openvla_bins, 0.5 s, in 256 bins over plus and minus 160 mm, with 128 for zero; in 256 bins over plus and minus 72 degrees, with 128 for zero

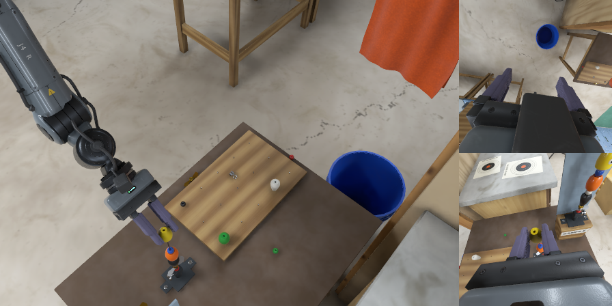R -127 155 820, 60 78 17, -68 61 -41, 27. L 630 -536 889, 0 55 84, -68 61 -40, 94. Base. Camera 1040, 0 -55 -84

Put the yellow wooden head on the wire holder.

128 133 135 128 144 152 57 128 128 128 128 128 128 255 128 128 128
